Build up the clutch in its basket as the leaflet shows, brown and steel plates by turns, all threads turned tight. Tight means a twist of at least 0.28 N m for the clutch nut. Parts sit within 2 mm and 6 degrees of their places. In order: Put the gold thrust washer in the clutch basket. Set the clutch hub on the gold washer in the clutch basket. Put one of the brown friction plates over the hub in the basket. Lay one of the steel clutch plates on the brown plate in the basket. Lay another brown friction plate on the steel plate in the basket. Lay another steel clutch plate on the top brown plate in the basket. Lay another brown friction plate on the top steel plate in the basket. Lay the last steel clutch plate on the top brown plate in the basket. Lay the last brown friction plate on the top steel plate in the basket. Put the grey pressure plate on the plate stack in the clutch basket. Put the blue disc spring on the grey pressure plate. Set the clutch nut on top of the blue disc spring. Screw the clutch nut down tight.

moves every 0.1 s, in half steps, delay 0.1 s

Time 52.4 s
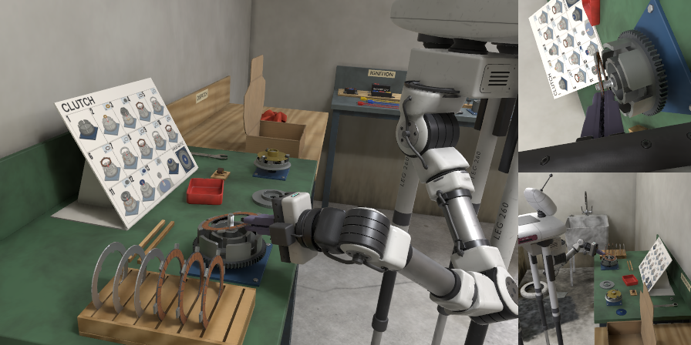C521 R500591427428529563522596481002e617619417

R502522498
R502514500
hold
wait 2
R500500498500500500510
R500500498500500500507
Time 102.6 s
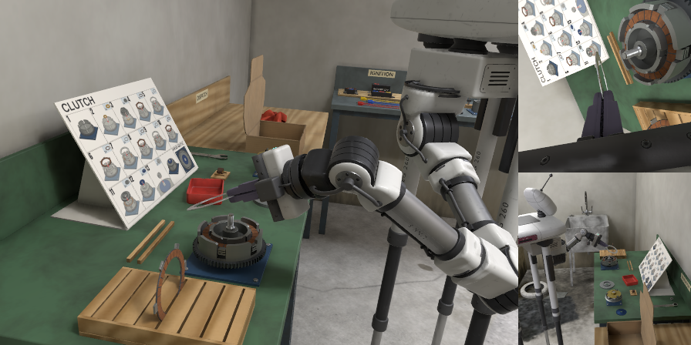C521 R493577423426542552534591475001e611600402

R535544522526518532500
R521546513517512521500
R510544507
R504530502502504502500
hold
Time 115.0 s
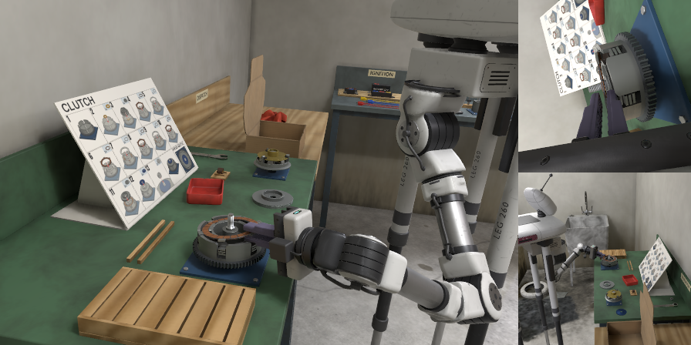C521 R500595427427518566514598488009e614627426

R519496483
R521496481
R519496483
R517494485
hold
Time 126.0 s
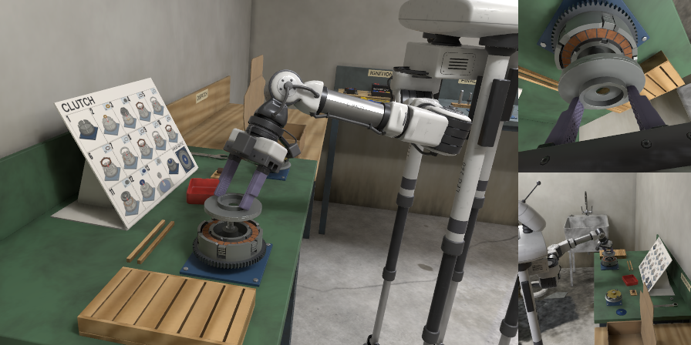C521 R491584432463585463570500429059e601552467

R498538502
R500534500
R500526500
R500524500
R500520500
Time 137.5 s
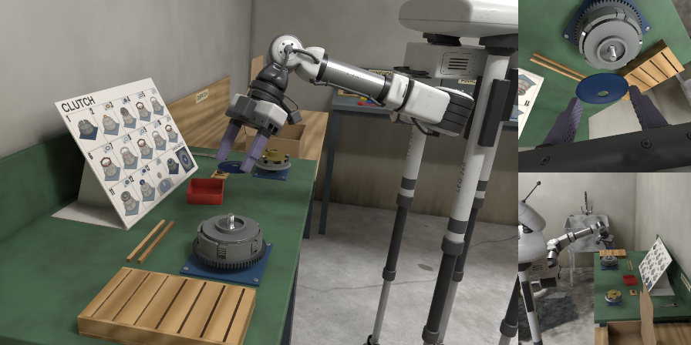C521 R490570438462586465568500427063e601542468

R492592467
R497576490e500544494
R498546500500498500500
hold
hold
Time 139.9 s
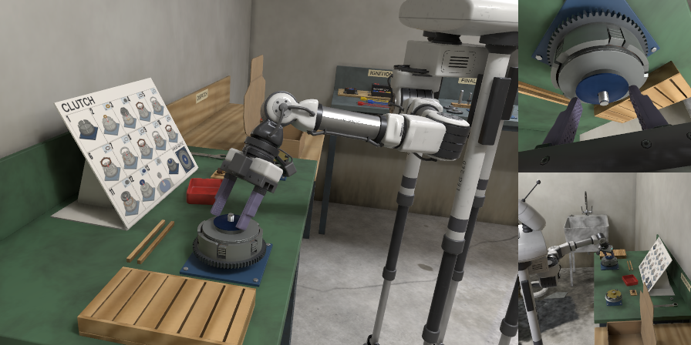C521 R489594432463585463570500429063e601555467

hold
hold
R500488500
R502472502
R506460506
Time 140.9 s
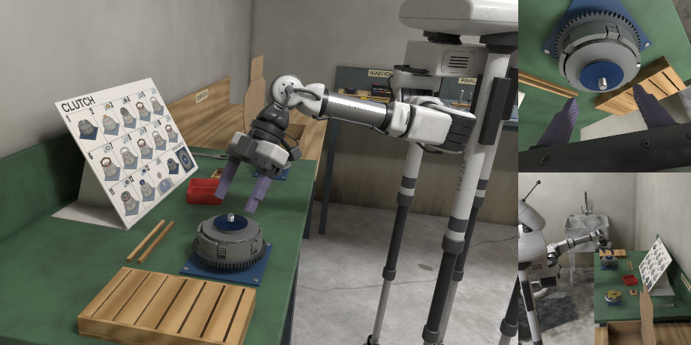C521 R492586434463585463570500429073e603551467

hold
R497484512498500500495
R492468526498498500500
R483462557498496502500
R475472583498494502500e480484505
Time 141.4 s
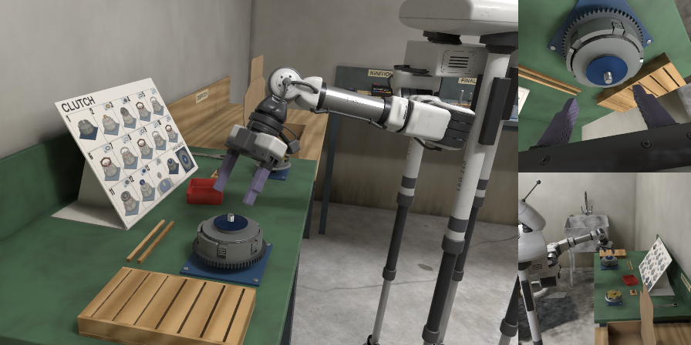C521 R491582437463585462571500429068e603549467

R470484604496494504495e470488506
R468494610496494504500e463492508
R468506608496494502495
R470514600498496502500
R480524571498496502495
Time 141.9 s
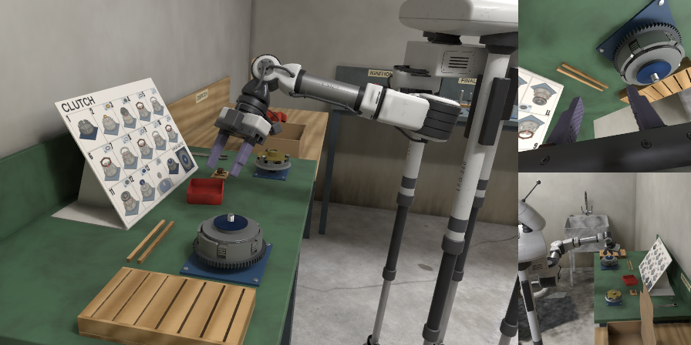C521 R483579463463582457574499433058e595546469

R490528541
R495520516500498500495
hold
R500502500500500500495
hold
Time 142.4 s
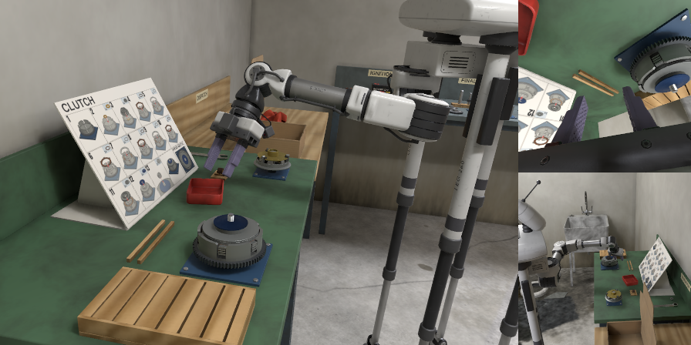C521 R481584471463582456576499435043e590546470

R500500500500500500495
hold
R500500500500500500495 B502500500
R500500500 B512496499
B526491498
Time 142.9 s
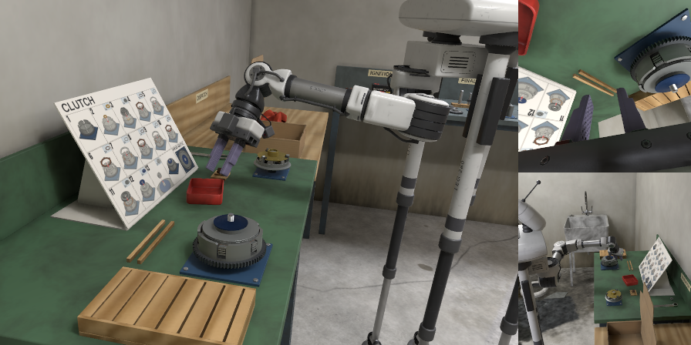C521 R481584471463582456576500435033e590546470

B539487497
B542486497
B535488497
B518493498
hold
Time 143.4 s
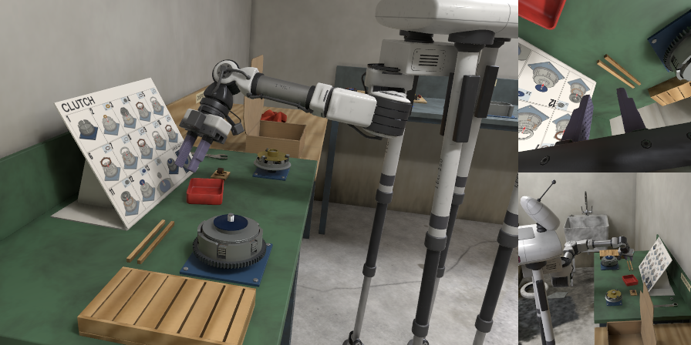C521 R462584477463582456575499434033e572546474

hold
hold
hold
hold
hold
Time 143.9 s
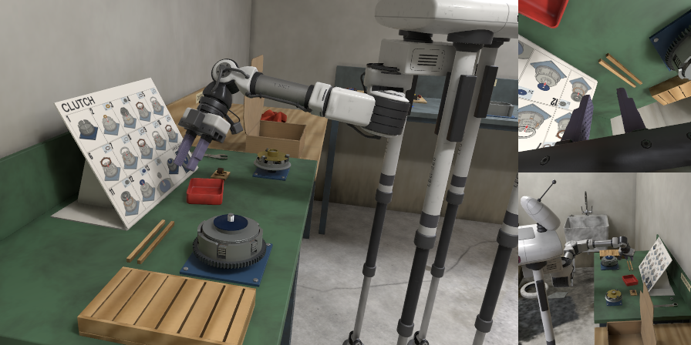C521 R462584477462582457575499434033e571546475

hold
hold
R501500520
R503500544500498500500
R504500576500496500500
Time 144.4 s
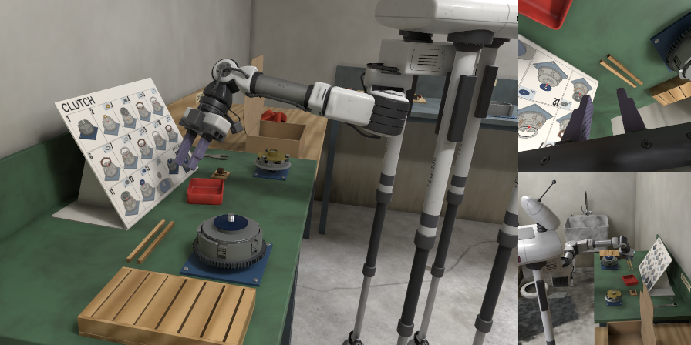C521 R462584480462582457575500434033e571546475

R504502596500494500500
R504502608500494500500e451494519
R504502610500494500503e445498523
R504500610500494500500
R506500611500492500500
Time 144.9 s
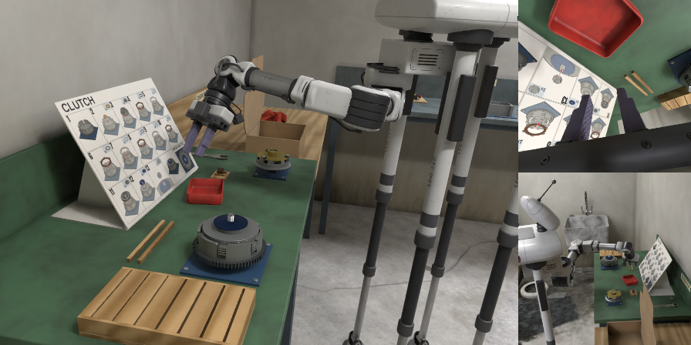C521 R463584502464581455578500437033e562545479

R505502613500492500500e438462540
R503504612500494500500e437444550
R502502610498494500500
R498504610500494498500e430462562
R490506610500494498500e428464572
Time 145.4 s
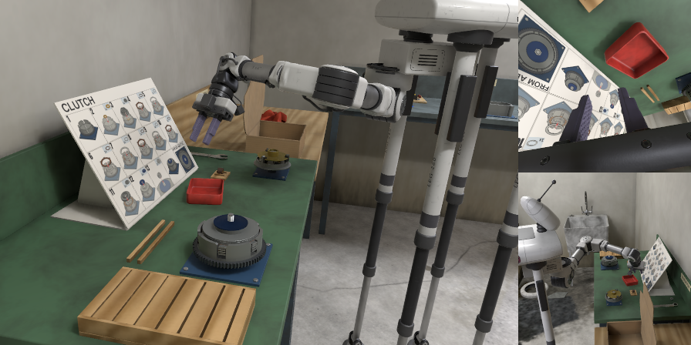C521 R465584532466581451582500443036e546536489

R486508609500492500500e427476576
R482510609500492500500
R476512607502492500500
R468516602500492500500e436488594
R462518600500492500500e442488599
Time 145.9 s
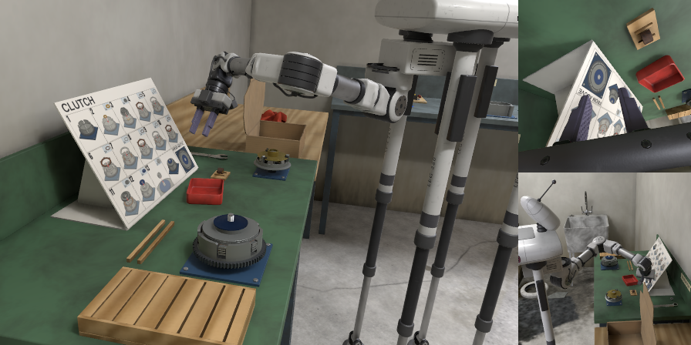C521 R460587560470581449586499448036e527532509

R451520587500492502500
R440528573500494500500
R427534550500494500500
R422536534500494500500
R417536519500494502500
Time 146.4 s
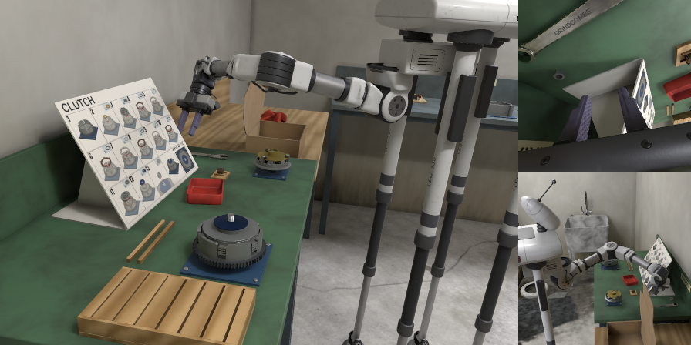C521 R446593578474580447589499454036e514534533

R417538511500496502500
R424538504500498502500
R434538496500498502500
R452536491
R471530488
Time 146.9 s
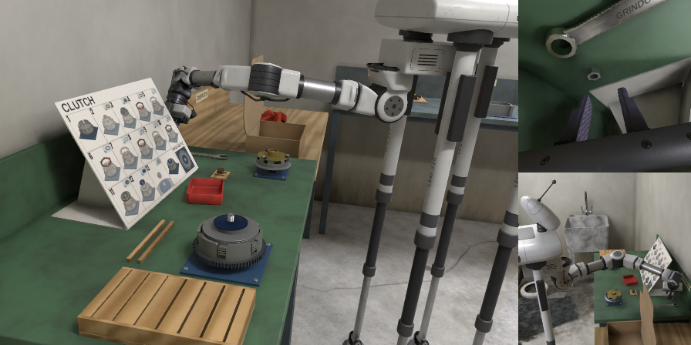C521 R428603581475580445591499458036e508543549

R487518489
R494506494
hold
hold
hold
R500516500
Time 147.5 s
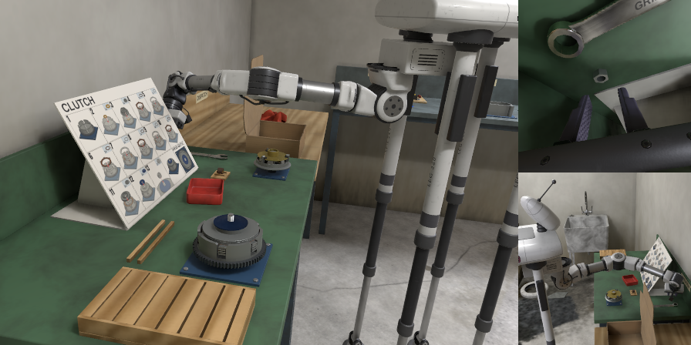C521 R425606579475580445591500458036e508546551

R502530502502502500496
R502538502
R500532500
R500518500
hold
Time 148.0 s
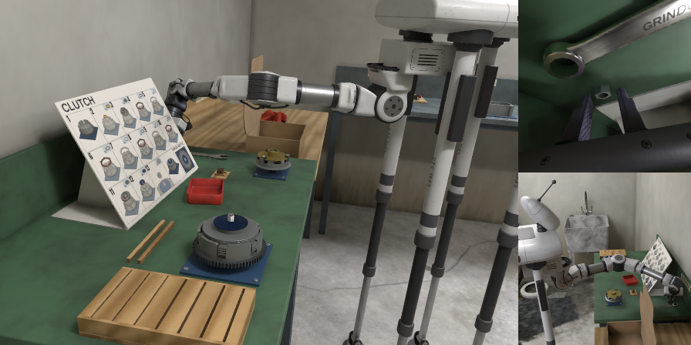C521 R425612579474580446590500457032e508549550

R500500500
hold
hold
hold
hold
R500500500500500500468
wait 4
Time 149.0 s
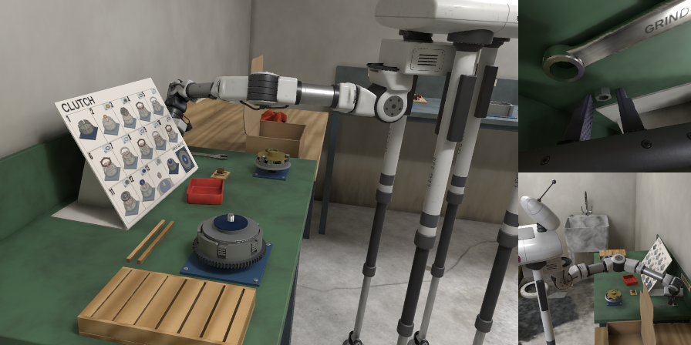C521 R425613579474580446590500457024e507549550

hold
R500488500
R502466500
R522446499
R556434497500502500500
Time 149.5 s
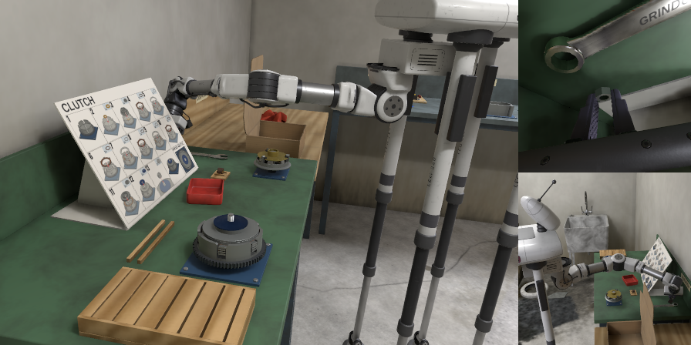C521 R426610579474580446590500457018e508548550

R586436495e522448427
R601438492498504500500e527452423
R601444480498504498500
R598446462500504498500
R586452437500502498500
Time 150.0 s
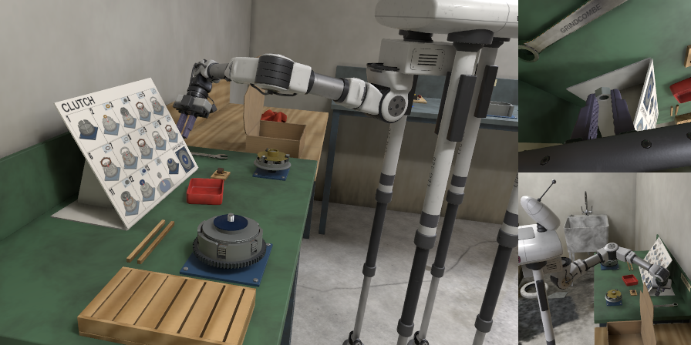C521 R447593576472580447589501454018e513536534

R571462416500504498500
R556472401500504498500
R546478391500504500500
R539482386500504500500e577484408
R535484386498506500500e581490415
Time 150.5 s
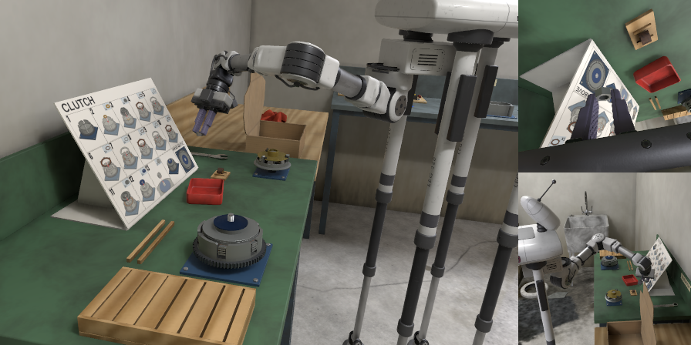C521 R463585553470580449587501450018e529526510

R533488386
R531488386500504500500
R529490385500504500500
R529494383500506500500
R529496383
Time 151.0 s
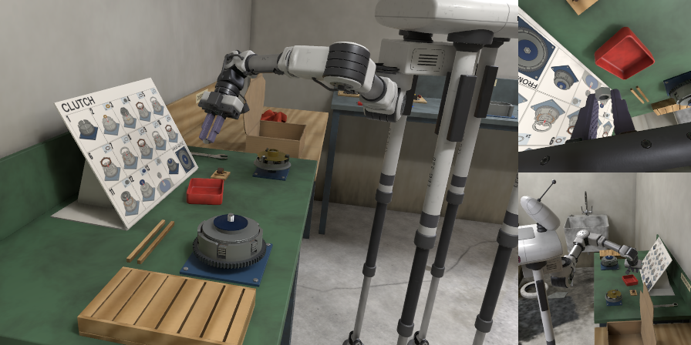C521 R470582525468580450584500446018e551524490

R527498383500504500500
R525498385498504500500e589514459
R525500383498504500500
R525500383500504500500
R525500383500504500500
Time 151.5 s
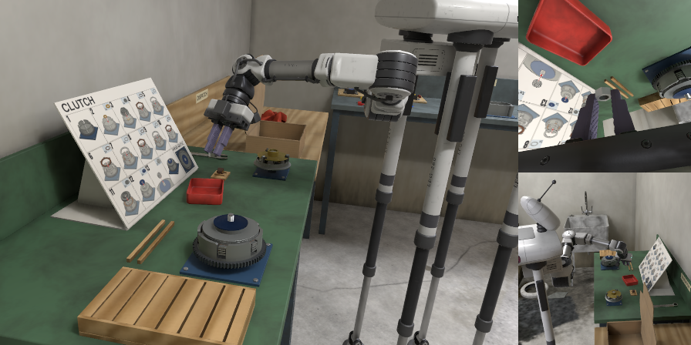C521 R477582495466580451582500443018e574526479

R527498383500504502500
R527500383498504502500
R525500383498504500500
R525500383500504500500
R525498383500504500500
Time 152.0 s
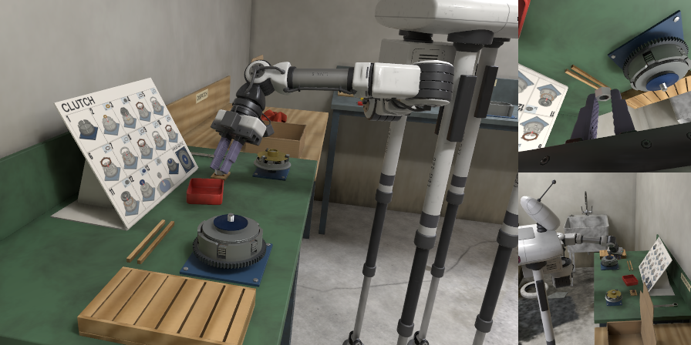C521 R483582466464580452580500440018e592529475

R527500383500504502500e545526493
R525500385500506500500e534526494
R525500387e528524496
R519508409498504500500
R513522445
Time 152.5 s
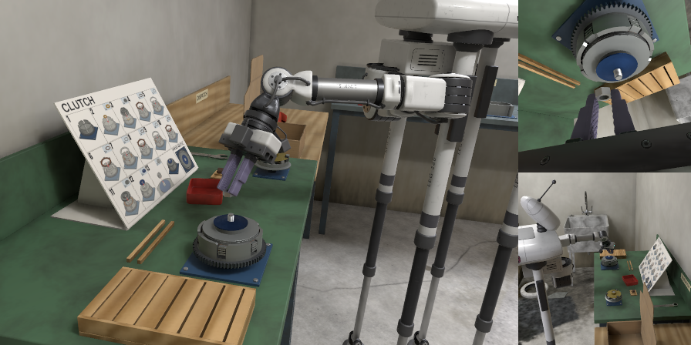C521 R489582437463581454577500437018e602535473

R505526476
R500516494
hold
hold
hold
R500508502
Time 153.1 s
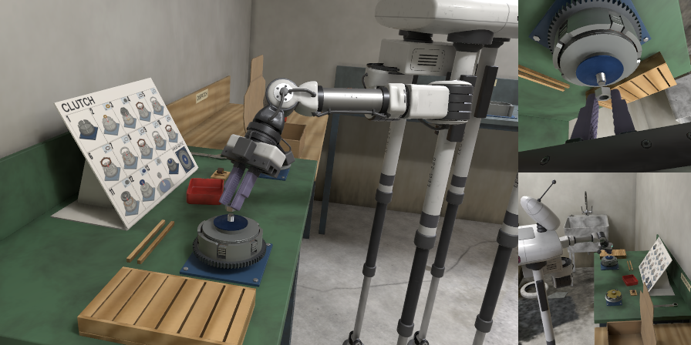C521 R490586432462580454577500436018e603538473

R502516502
R502518502
R502514500
R500512500
R500512500
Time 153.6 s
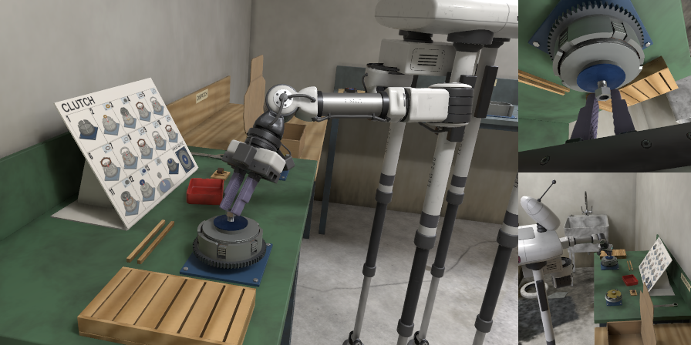C521 R490589432462580454577500436018e603539472

hold
hold
R500502500502500500511
hold
hold
hold
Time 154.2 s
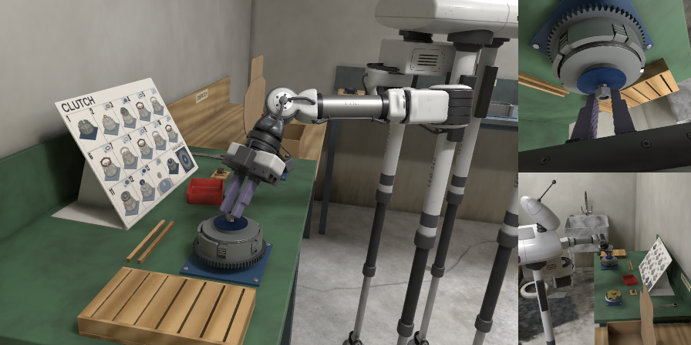C521 R490590432462580454577500436020e603540472

R500498500500494500500
R500500500508468496500
R502500500519436491500
R502502502525418489500
R504500502527414492500
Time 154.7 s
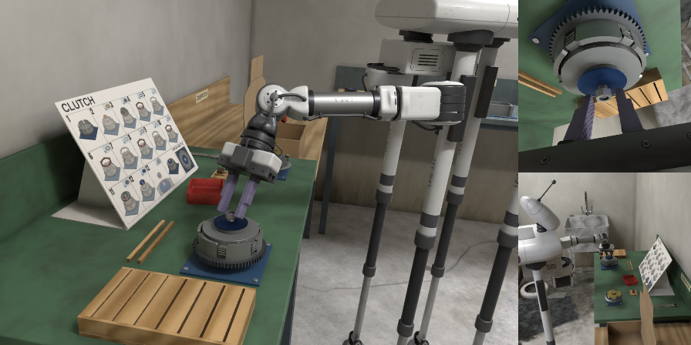C521 R490591432474584452589501454029e597538473

R504502502528416496500
R504502502528416500500
R502504502528414504500
R502502502526414506500
R500502502523416509500
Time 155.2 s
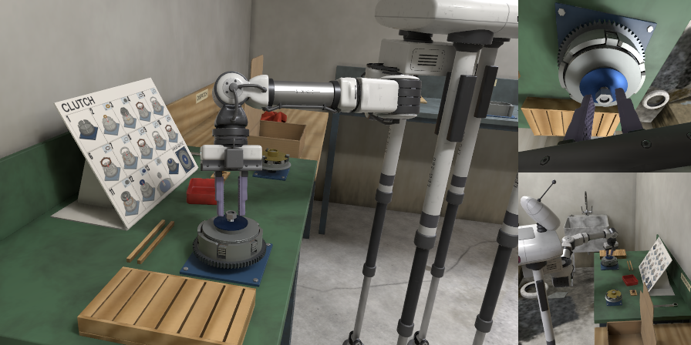C521 R491591432508594468596501527029e575538475

R500502504521416513500
R500504502519414519500
R500504502517414521500e502522496
R500502500515416523500
R498502502511420523500
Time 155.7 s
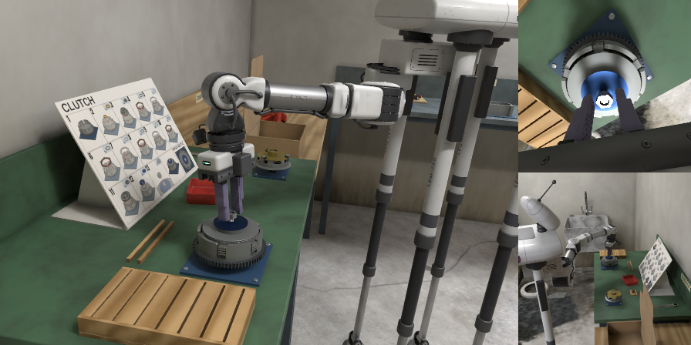C521 R491591433509599494552500585029e568542477

R498500500505448514500
R498500500502478506500
hold
hold
R502500500
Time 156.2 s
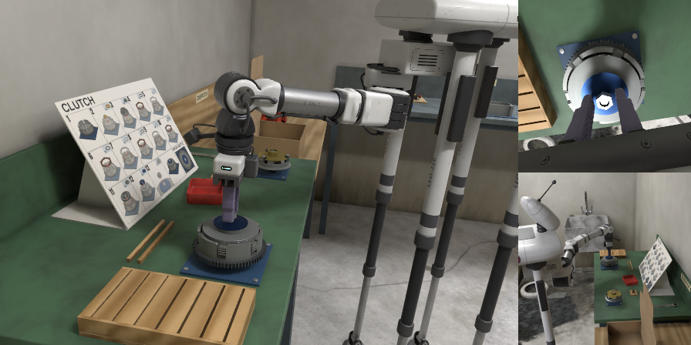C521 R491592433500600500516500599029e571544475

hold
hold
R500500500500456500500
R500500500502414500500
R500500500502390498500
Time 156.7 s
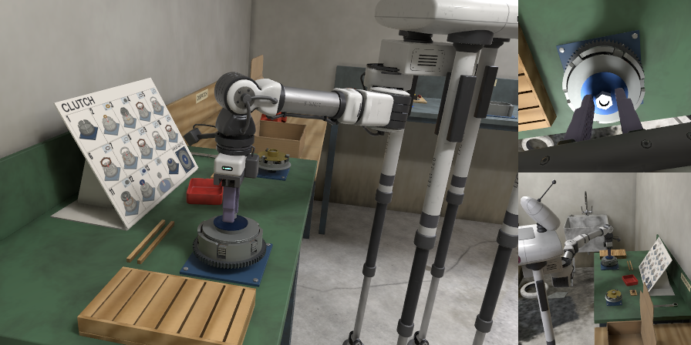C521 R491592433500600500508500600029e572544475

R500498500502388498500
R498498500502386498500
R500498500502386500500
R500500500502386500500
R500500500500388498500
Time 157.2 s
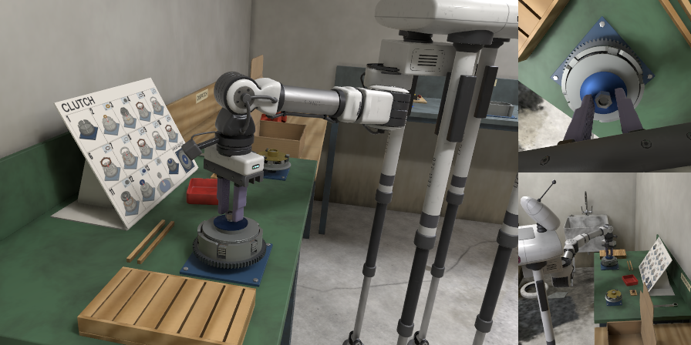C521 R491591433500600501422499562029e572543475

R500500500502388498500e498500500
R498500500502386498500
R500500498502386498500
R500498500502388498500
R500500500502388498500
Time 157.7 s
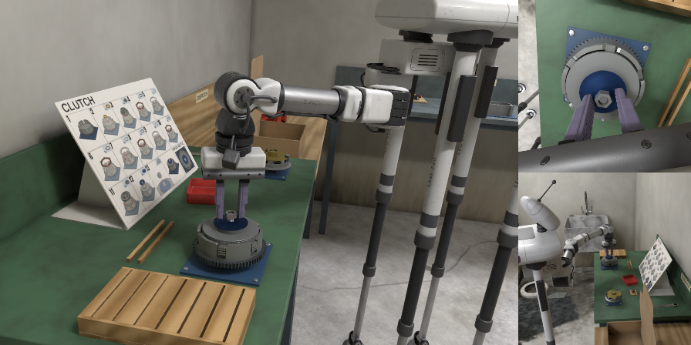C521 R491592433500600501402500479029e571542475

R500500500502386498500
R500500500500386500500
R500500502500394500500
R500500500502430500500e498506498
R500500500
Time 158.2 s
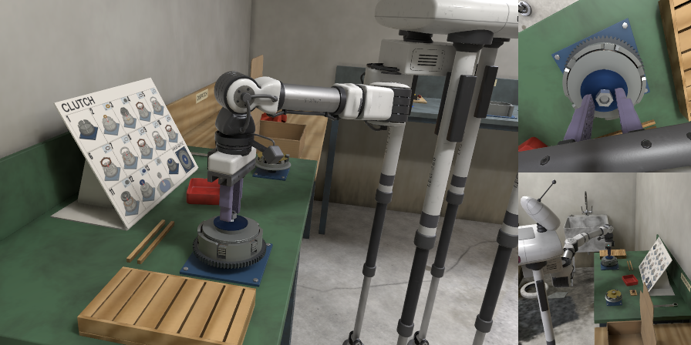C521 R491591433499600500471500404029e572541476

hold
R502500500500500498471
R500500500
hold
hold
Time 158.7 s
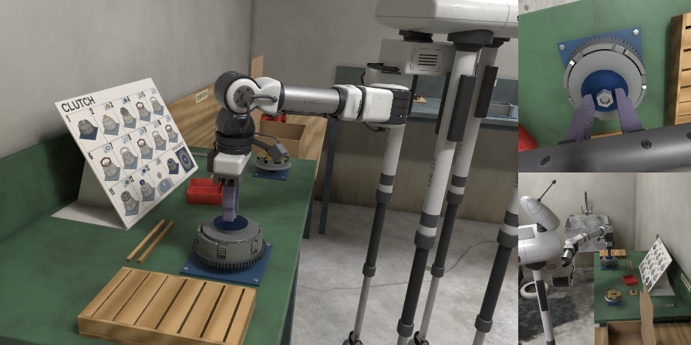C521 R491591433500600501484501401029e571542476

hold
hold
hold
hold
R500500502500544502500
R500500502498588502500
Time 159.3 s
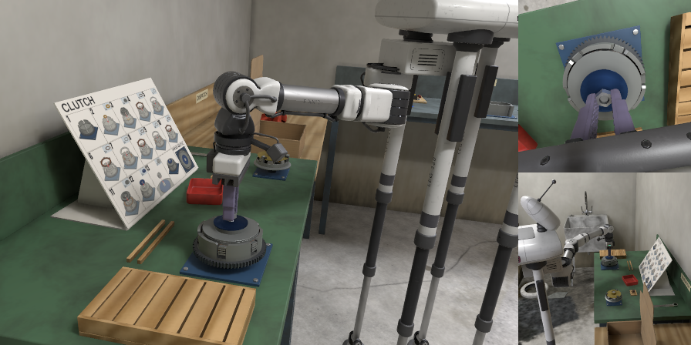C521 R491591433500600500482500402018e571542476

R500500500498612502500
R500500500498612502500
R500500500498612502500
R500500500498612502500
R498500498498612502500
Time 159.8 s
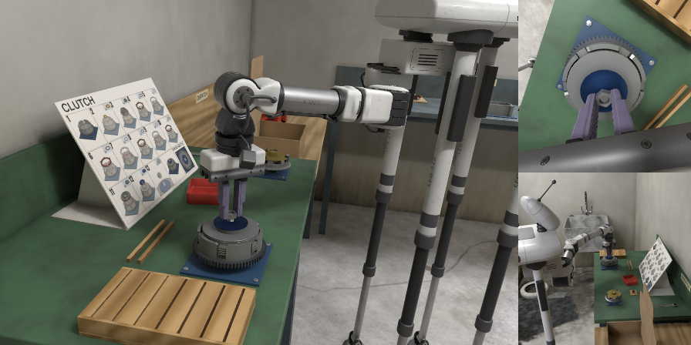C521 R491591434500600501410501457018e571543475

R498500498498612504500
R498500498498612504500
R496500498498612504500
R496500498498612504500
R496500498498612504500
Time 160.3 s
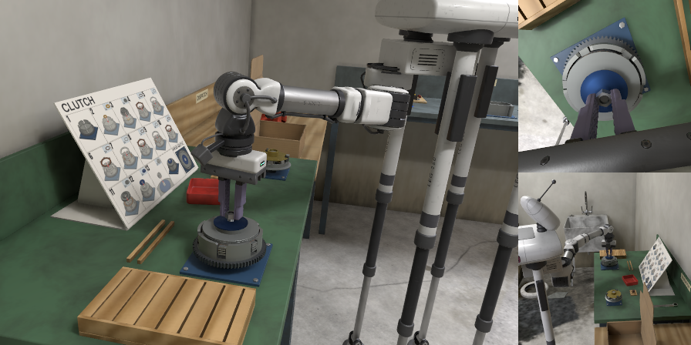C521 R491592434501600501413500550018e571543475

R496500498498612504500
R494500500498612504500
R494500500498612504500
R494500500498614504500
R494500500500614504500
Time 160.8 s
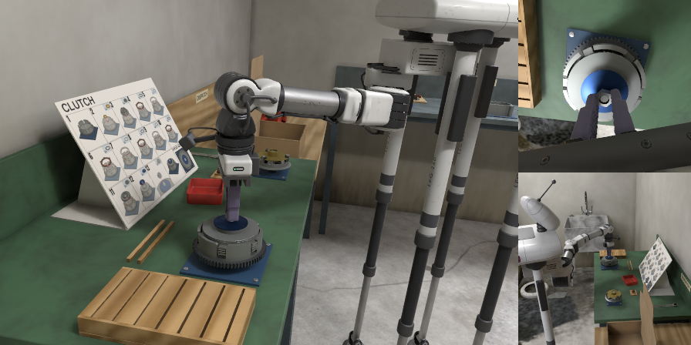C521 R492592433501600500492500600018e571544475

R494500502500612504500
R494500502500612504500
R494500504500612504500
R494500504498614504500
R496500504498614504500
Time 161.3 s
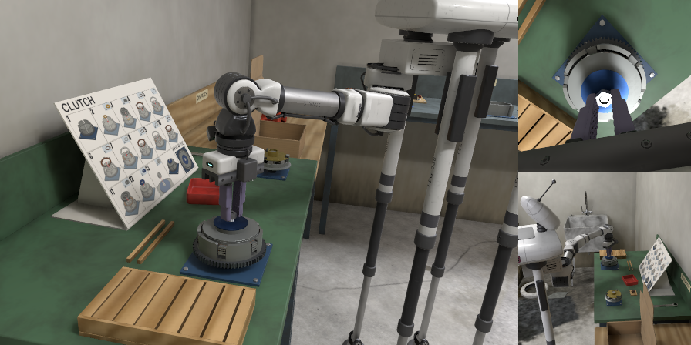C521 R491592433501600500578499563018e571544475

R496500504500612502500
R496500504500612502500
R496500504500612502500
R498500506500614502500
R498500506500612502500
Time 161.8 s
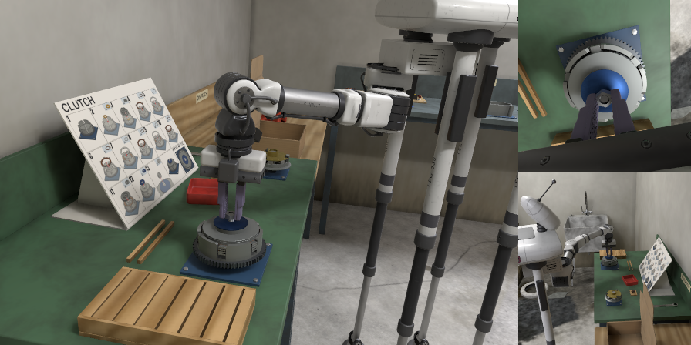C521 R491592433500600500596500471018e571544475

R498500504500606502500
R500500504500570502500
R500500504
hold
R500500504500500500500
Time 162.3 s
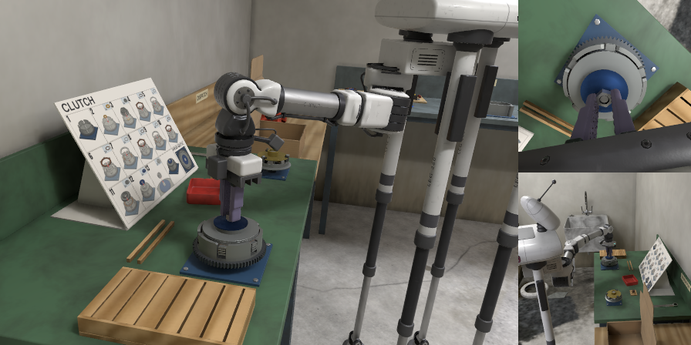C521 R491592433500600500562500422018e571545475

hold
R500500500
hold
hold
hold
R500500500500500500511
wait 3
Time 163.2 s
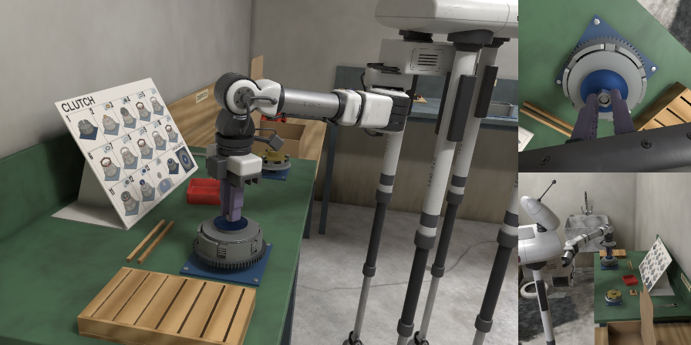C521 R491592433500600500562500421018e571545475

hold
hold
hold
hold
R500500502502482500500
R502500502502442500500
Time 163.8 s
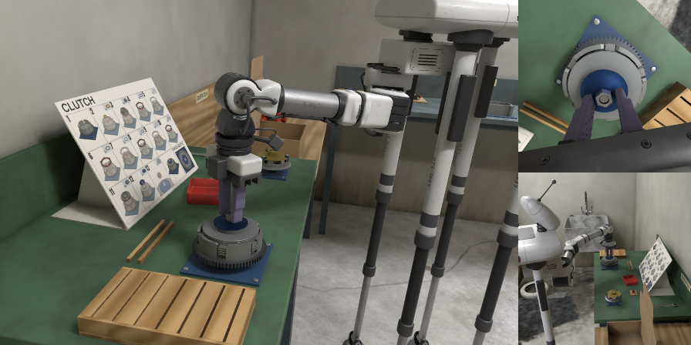C521 R491592433500600500562500421029e571545475

R502500502502404498500
R502500502502388498500
R500500502502384498500
R500500500502384500500
R500500500502384500500
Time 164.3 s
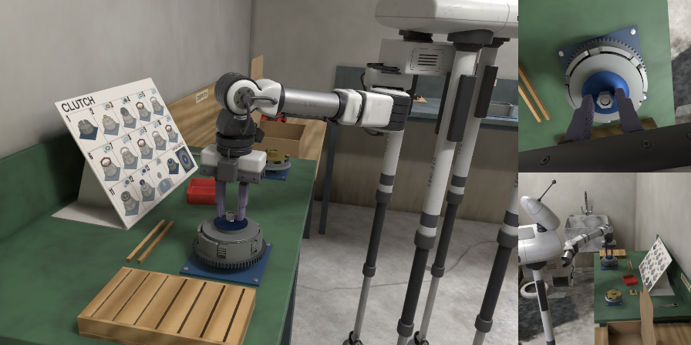C521 R491592433500600501597500475029e572544475

R500500500502384498500
R500500500502384498500
R500500500502384498500
R502500500502384500500
R500498500500384500500
